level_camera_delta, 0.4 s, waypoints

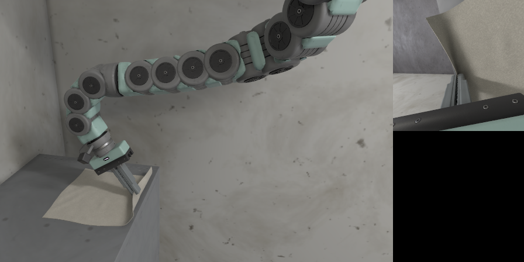R -155 547 805, 54 84 -6, -83 54 9, 2. Base. Camera 1424, 2 40 92, 100 -5 0

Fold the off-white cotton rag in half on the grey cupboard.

R424490508503501523498 B500500500
